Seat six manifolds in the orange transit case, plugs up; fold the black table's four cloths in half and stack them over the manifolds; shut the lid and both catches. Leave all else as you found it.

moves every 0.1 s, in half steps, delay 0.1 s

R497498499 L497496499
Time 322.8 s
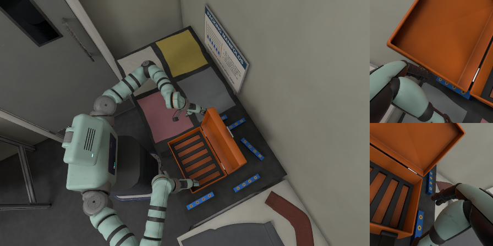C570 R485779275500600500600500507081t513490603i518589604m503590605e445732200 L496778364500600500400500493080t513510603i518411604m503411605e434756422

R498498501
R495500504503500503500
R490502508506498506500 L498498501
R485506511509496509500
R478508516513496515500e499506496
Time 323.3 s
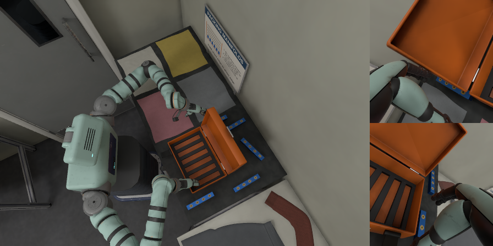C570 R484780276497600502600503507081t513490603i518589604m503590605e445733200 L496778364500600500400500494080t513510603i518411604m503411605e434756422

R473510522518496521500e499504496
R469508527523494524500e498510494
R463506534528494528500e494510489
R458500537534496533500e494514489
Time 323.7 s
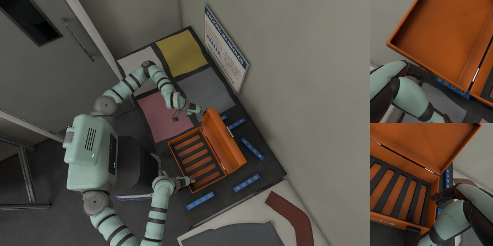C570 R479782281483597515598516512081t513490603i518589604m503590605e444735199 L496778364500600500400500494080t513510603i518411604m503411605e434756422

R453492543542500537500e494518489
R453484547547502541500e495520491
R458466550553506544500e492518488
R465452552558512546500e492520488
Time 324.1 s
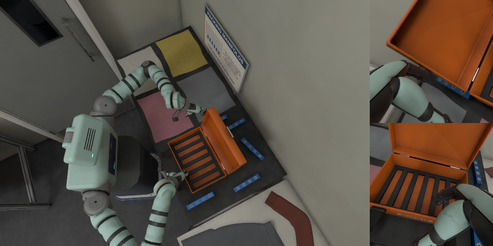C570 R468781291458580542591537521081t513490603i518589604m503590605e443737197 L496778364500600500400500494080t513510603i518411604m503411605e434756422

R474438549563518549500e489522485
R489424542566524554500e489524487
R508414531570530557500e489524487
R535406518570538559500e486522484
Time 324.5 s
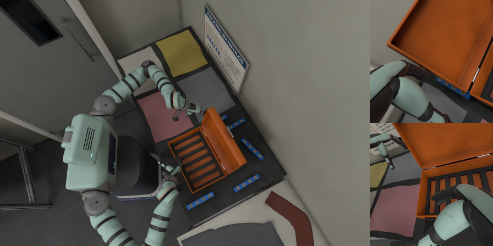C570 R463766303444534575576556532081t513490603i518589604m503590605e440741194 L496778364500600500400500494080t513510603i518411604m503411605e433756422

R561404501572548563500e484520484
R582412479570554565500e485524486
R601430456565560569500e484528484
R616448436562564572500
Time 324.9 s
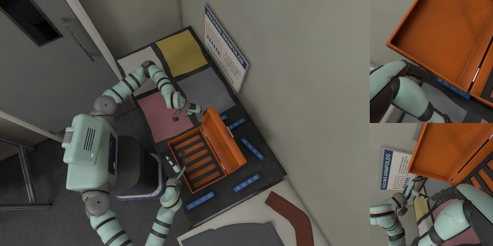C570 R476744304473468591559569542081t513490603i518589604m503590605e437745190 L496778364500600500400500494080t513510603i518411604m503411605e434756422

R621472420560564577500
R617496408558562584500e491522492
R605514404556558587500e494520496
R590524404560552590500e497516497
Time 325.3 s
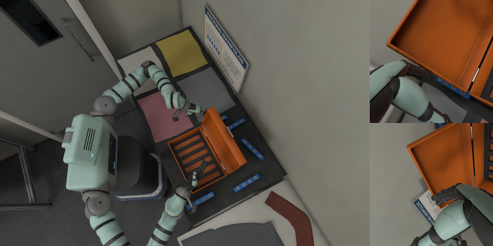C570 R505737286543436564537577552081t513490603i518589604m503590605e434749188 L496778364500600500400500494080t513510603i518411604m503411605e434756422

R574520412568544591500e500510500
R559514423575536591500e506508504
R542510437580530587500e509506508
R528510451581526585500e508506506
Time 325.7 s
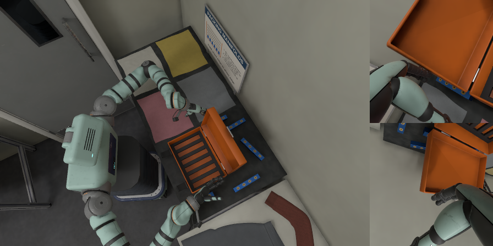C570 R524743265593466515509560580081t513490603i518589604m503590605e433751187 L496778364500600500400500494080t513510603i518411604m503411605e434756422

R513512464576522582500e508506506
R499524477565516580500e508510506
R487546485546512580500e514512510
R473572490525508580500e517516513
